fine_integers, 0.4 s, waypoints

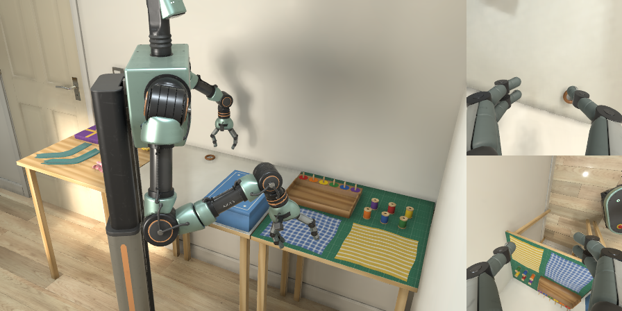R 434 -268 1029, 42 0 -91, -85 34 -40, 92, tips 0 -55 146, 12 54 147, -12 54 147. L 280 649 923, 0 -1 -100, -96 26 0, 73, tips 0 46 146, 12 -44 147, -12 -45 147. Base. Camera 148 -1288 1819, 8 89 -44, 100 -9 0
43397,-26778,102944,-15893,22579,-3506,9158,0,-5483,14554,1151,5382,14670,-1152,5390,14681,27971,64894,92256,19042,-24926,95,7316,0,4574,14565,1151,-4441,14657,-1152,-4463,14677,0,0,0

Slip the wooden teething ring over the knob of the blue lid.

43405,-26786,102821,-15886,22577,-3500,9201,0,-5506,14551,1151,5419,14666,-1151,5427,14677,21273,74562,90570,17207,-26208,4,7365,0,4529,14565,1152,-4414,14658,-1152,-4436,14678,5,-18,2
